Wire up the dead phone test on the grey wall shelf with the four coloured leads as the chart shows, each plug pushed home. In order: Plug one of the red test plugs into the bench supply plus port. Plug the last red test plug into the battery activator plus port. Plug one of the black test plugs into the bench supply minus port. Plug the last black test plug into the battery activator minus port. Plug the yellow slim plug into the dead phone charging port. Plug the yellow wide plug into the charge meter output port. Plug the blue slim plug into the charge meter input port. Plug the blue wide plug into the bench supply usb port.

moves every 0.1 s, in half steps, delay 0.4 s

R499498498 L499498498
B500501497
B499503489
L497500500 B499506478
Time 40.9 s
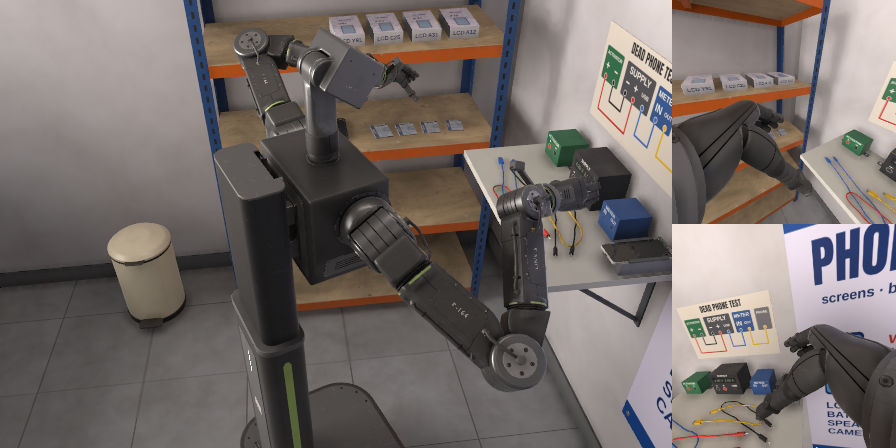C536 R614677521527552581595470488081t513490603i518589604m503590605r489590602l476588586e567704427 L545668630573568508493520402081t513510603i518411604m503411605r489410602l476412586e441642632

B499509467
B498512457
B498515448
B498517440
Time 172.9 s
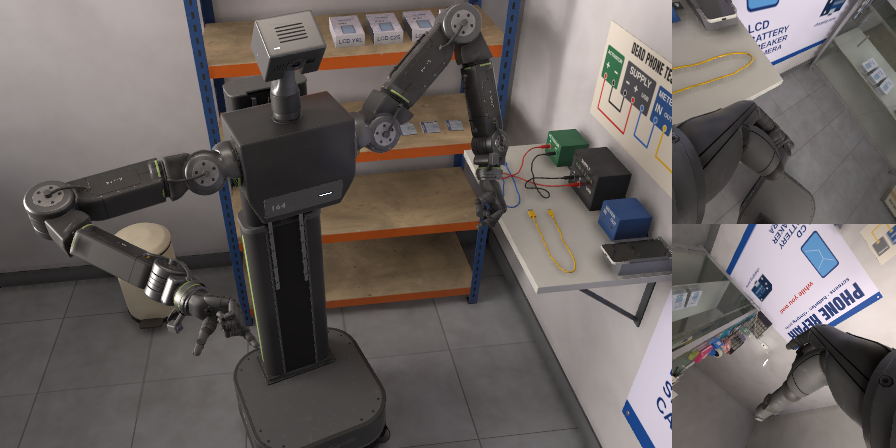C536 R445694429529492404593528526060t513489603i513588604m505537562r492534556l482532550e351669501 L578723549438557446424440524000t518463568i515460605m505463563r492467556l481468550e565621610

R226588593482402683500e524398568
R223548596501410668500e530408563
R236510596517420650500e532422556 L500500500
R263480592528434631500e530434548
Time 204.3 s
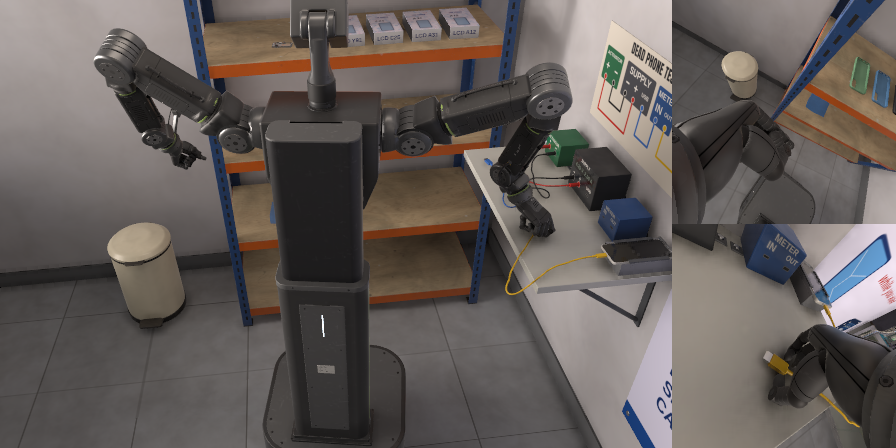C536 R623752575500600500579500439013t514522590i514557591m505536562r491534555l482533550e608641559 L393723638580557518555440442000t518463568i515460605m505463563r492467556l481468550e375621579

R498502501t500499500i500499500
Rt500503498i501496498m500500499r500500499l500500499
Rt501510495i502490495m500500497r500500497l501500498
Rt502515492i503486492
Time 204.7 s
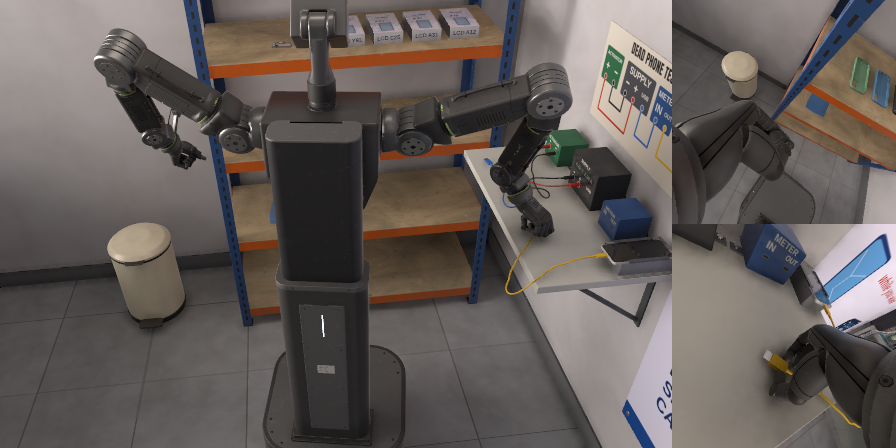C536 R623752575500600500579500439006t515526591i515553591m505536562r491534555l482533550e608641559 L393723638580557518555440442000t518463568i515460605m505463563r492467556l481468550e375621579

Rm500500497l501501498
Rt502515492i503485492m500500497r500500498l501500498
R500500500r500500498
Rt501515492m500500497r500500498l500500498
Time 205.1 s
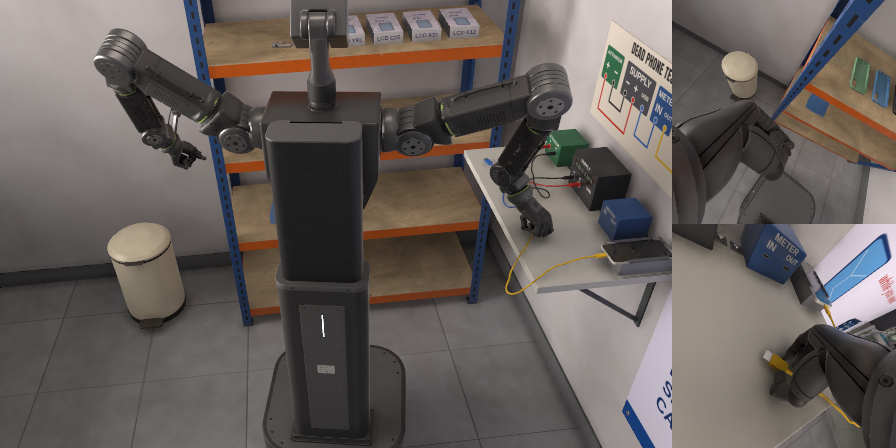C536 R623752575500600500579500439005t515526590i515551591m505536561r491534554l482533549e608641559 L393723638580557518555440442000t518463568i515460605m505463563r492467556l481468550e375621579

Rr500500498l500500498
hold
Rm500500498r500500498l500500498
R500498500
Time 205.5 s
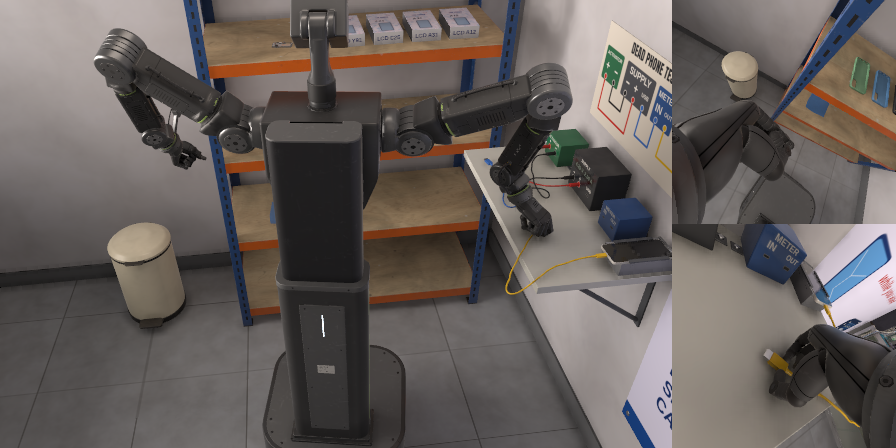C536 R623752575500600500579500439005t516527590i515551591m505536558r492534552l483533547e608641559 L393723638580557518555440442000t518463568i515460605m505463563r492467556l481468550e375621579

R500484500
R502466499502502499500m500501498r500501499l500501499
R508448497503506498500
R512438493503514495500
R524440488505524491500
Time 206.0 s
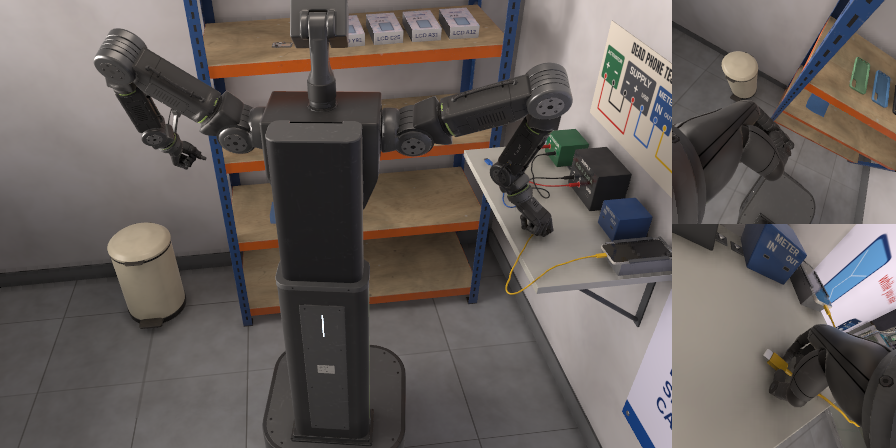C536 R623752575500600500579500439005t516527590i515551591m505536554r492534549l482533544e608641559 L393723638580557518555440442000t518463568i515460605m505463563r492467556l481468550e375621579

R533448484506534488500i503485491r500501499l500501500
R540456483509538485500
R543464483509540485500e485486481
R545472482509542485500
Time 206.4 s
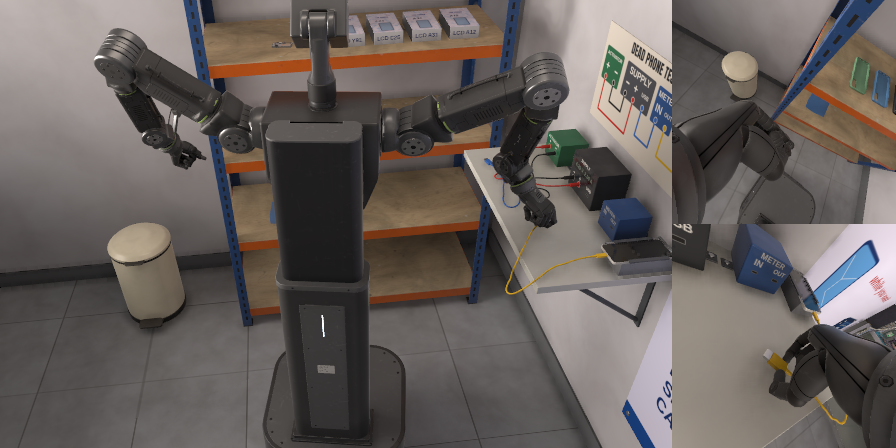C536 R624743574502600501576499435005t516527590i515551591m505537553r492535548l482534543e604634557 L393723638580557518555440442000t518463568i515460605m505463563r492467556l481468550e375621579

R543482481509542485500
R543492483509542483500
R543502483509542483500
R543510483508542484500
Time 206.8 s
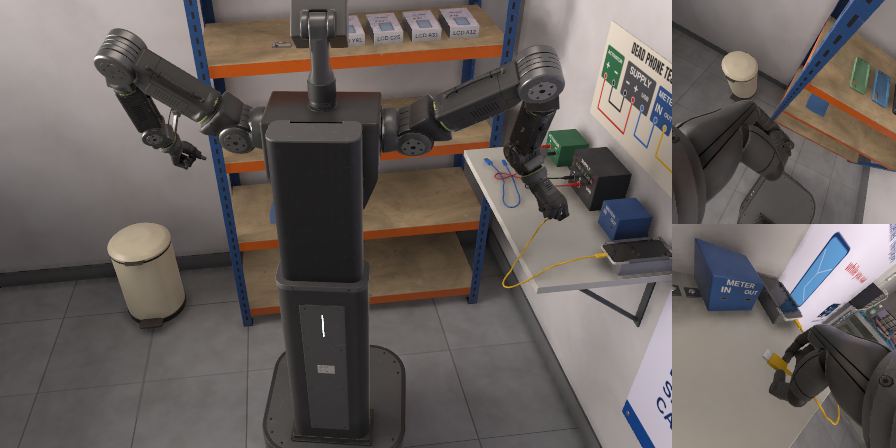C536 R631736572511599505560497420005t516527590i516551591m505537553r492535547l482535543e600629554 L393723638580557518555440442000t518463568i515460605m505463563r492467556l481468550e375621579

R543514483509540485500
R537516486509538485500
R533514487507532487500
R525510490504524489500
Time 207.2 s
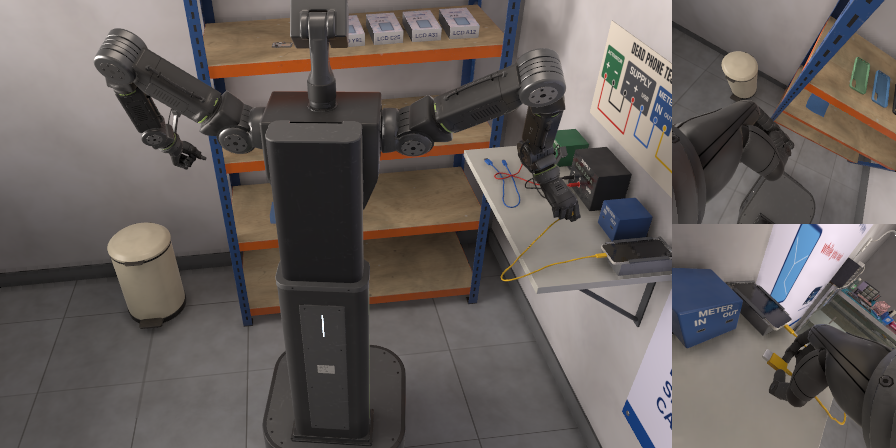C536 R639735568522597506537497407005t516527590i516551591m505537553r492535547l482535543e600630553 L393723638580557518555440442000t518463568i515460605m505463563r492467556l481468550e375621579

R517506492502516493500
R508502497502510496500
hold
hold
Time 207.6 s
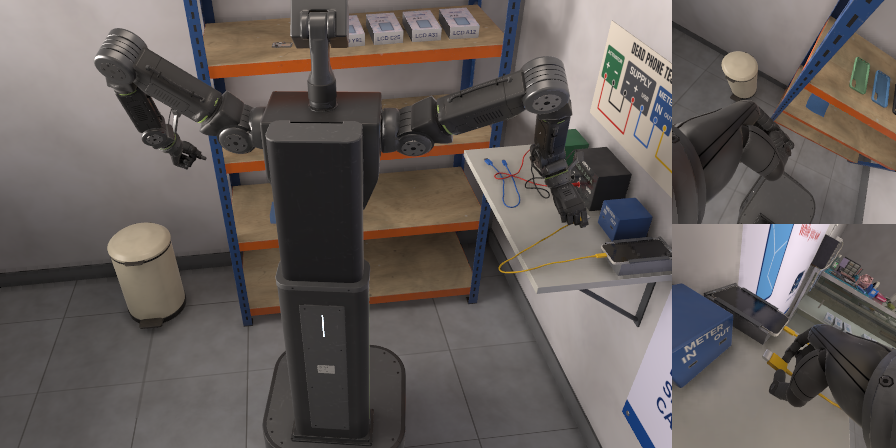C536 R646737566531595505516500401005t516527590i516551591m505537553r492535547l482535543e603635554 L393723638580557518555440442000t518463568i515460605m505463563r492467556l481468550e375621579

hold
hold
hold
hold
